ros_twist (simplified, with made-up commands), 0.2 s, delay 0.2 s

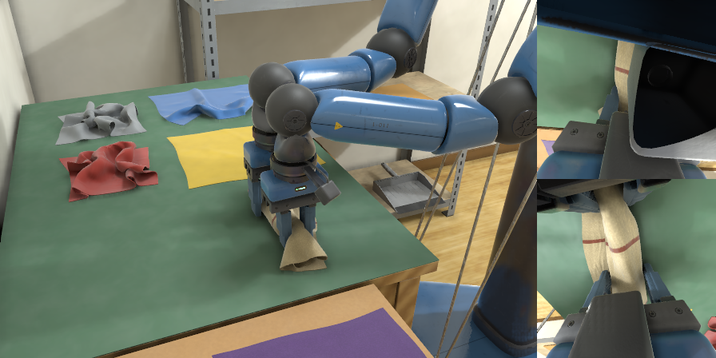R 529 -42 816, -1 0 -100, 100 -3 -1, 60. L 536 68 818, -4 0 -100, -100 3 4, 27. Base. Camera 808 668 1312, -30 -81 -50, -93 36 -2

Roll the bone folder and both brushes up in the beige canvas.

right_twist: {linear: {x: 0.007, y: 0.005, z: 0.000}, angular: {x: 0.01, y: 0.01, z: 0.00}}
right_gripper: {position: 0.048}
left_twist: {linear: {x: 0.000, y: 0.000, z: 0.000}, angular: {x: 0.00, y: 0.00, z: 0.00}}
left_gripper: {position: 0.022}
cmd_vel: {linear: {x: 0.000, y: 0.000}, angular: {z: 0.00}}
